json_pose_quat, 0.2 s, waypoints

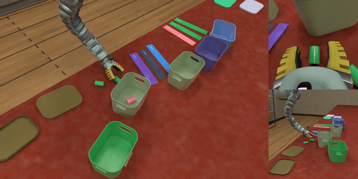R 268 193 62, 52 68 -52, 80 -61 0, 59. Camera 1215 203 1099, -63 7 -78, -1 100 10
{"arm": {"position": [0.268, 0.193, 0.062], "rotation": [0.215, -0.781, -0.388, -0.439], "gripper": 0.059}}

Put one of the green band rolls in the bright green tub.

{"arm": {"position": [0.269, 0.195, 0.041], "rotation": [0.211, -0.785, -0.390, -0.432], "gripper": 0.058}}
